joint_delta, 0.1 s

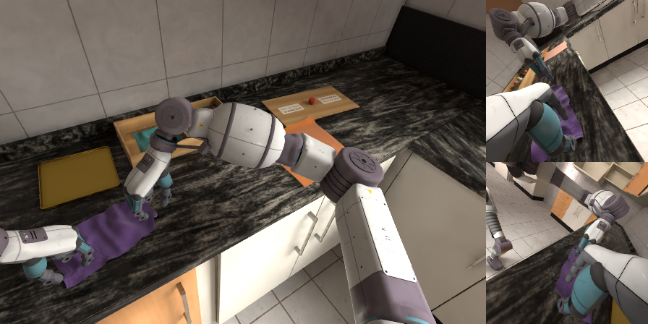R joints 120 39 -73 97 -63 81 129, 690 -41 70, 0 0 -100, -34 94 0, 22, tips 21 29 153, 22 87 154, 9 54 93. L joints 118 63 -76 119 103 -64 -21, 632 167 33, 1 1 -100, -27 96 0, 22, tips 21 -28 153, 23 -87 155, 8 -55 93. Torso joints 303. Base. Camera 226 -8 662, 61 -38 -70, -47 -88 7

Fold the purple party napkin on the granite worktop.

R492485493511486478517501t500500500i500500500m500500500 L501499501504499500505499t500500500i500500499m500500500 B500500500
